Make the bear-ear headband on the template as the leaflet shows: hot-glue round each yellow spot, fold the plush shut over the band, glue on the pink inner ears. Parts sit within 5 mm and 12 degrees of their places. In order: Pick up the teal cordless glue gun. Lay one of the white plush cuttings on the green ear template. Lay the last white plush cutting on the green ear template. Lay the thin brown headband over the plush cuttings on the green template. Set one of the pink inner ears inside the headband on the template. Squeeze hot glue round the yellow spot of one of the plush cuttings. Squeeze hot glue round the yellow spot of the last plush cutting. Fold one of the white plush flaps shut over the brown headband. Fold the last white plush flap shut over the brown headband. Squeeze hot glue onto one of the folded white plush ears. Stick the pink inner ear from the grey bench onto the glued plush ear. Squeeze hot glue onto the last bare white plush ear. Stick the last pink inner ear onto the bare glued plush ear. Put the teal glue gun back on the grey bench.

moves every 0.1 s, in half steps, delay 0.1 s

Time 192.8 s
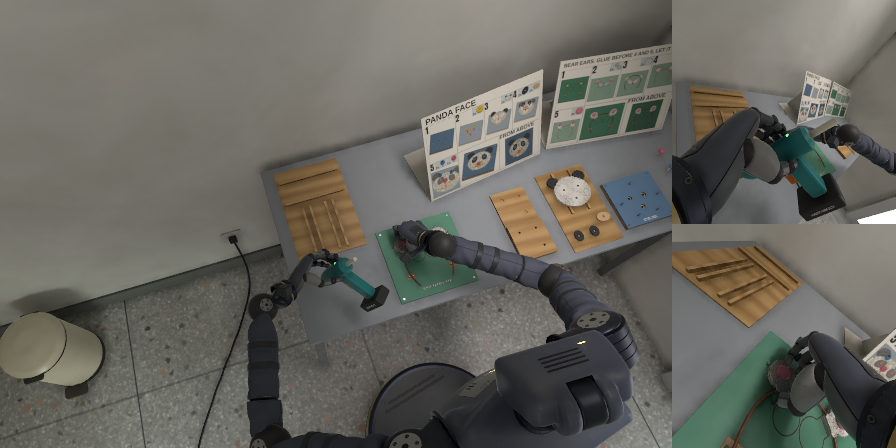C567 R544859388488599494454500589015t518526607i518566608m507545563r490542556l478542551e639817346 L494810352588547509511499401035t515476624i522426626m504425625r487425621l473429609e457790244

R502476499t499497499m500499507l500498504 L504486500490476541500
R500454500499502503500i499503499m500498507r500499506l500499503 L503488501493478537500
R501434504495510519500m500500506r500499504l501499505 L503492503495480535500
R506422509489518537500m500500505l501499504e535496497 L505494502496482532500
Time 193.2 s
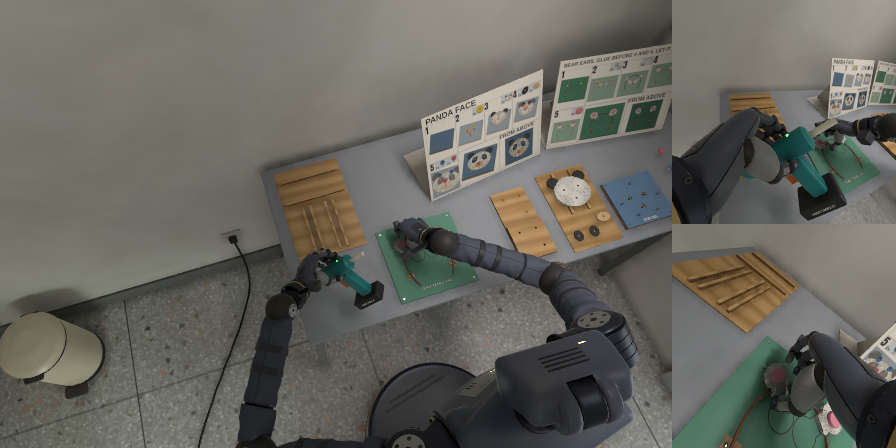C567 R543850388482598493456498590019t517523606i517571608m507543570r490540561l478540555e640816347 L494809352568571519527500404035t516476624i522426626m504425625r487425621l473429609e452779241

R510426513485524549500r500500502l501499504e544502486 L506494504497482531500
R510432515483528554500r500500502l500500502 L506494504499482530500i499524493l501502499
R508438514482528557500r500500502l500500502 L507494506500480532500
R507438517483528554500m500500501r500500502 L507496506501478534500
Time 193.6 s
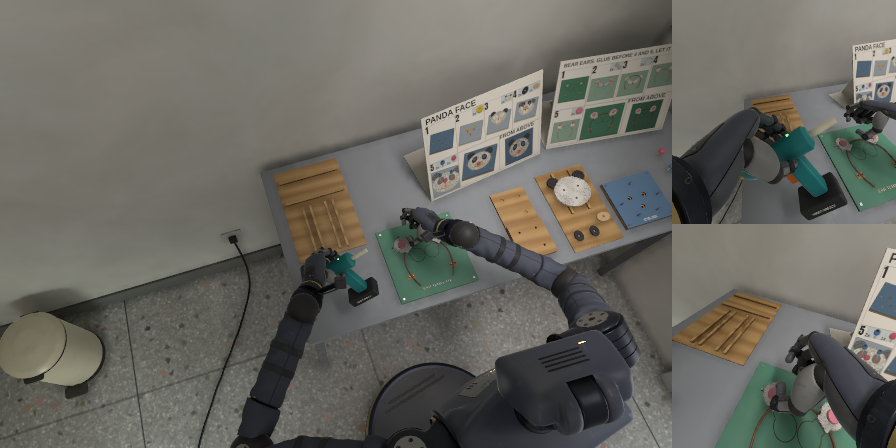C567 R544834391445583489476496597019t517523606i517571608m507543574r490540564l479539559e648818342 L495809354546585526539507408035t516476624i521426626m504425625r487425621l473429609e452777243

R505442517486524546500r500500502 L507498506503476535500
R503448514489518537500 L509502507505474539500l500503500e511518543
R501470508493510520500 L511504511506472541500e518528555
R501488502 L513504512509468544500e528536569
